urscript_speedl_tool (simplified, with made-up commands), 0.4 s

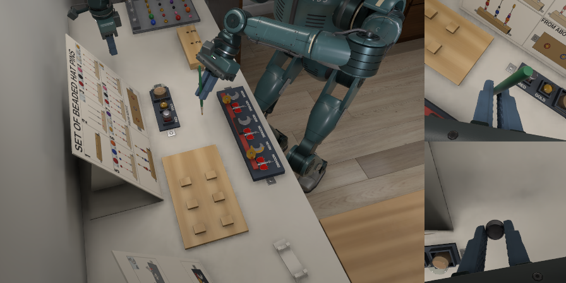R -341 724 975, -1 100 -1, -37 1 93, 24. L -49 695 727, -47 80 -36, -62 -1 79, 7. Base. Camera 843, -2 78 63, 100 3 0

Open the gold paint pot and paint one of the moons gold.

right: speedl(in_tool([0.000, 0.000, 0.000, 0.00, 0.00, 0.00]), a=5)
right: rq_move(214)
left: speedl(in_tool([-0.056, -0.236, -0.042, 0.50, 0.00, -0.65]), a=5)
left: rq_move(254)
set_base([0.000, 0.000, 0.000])
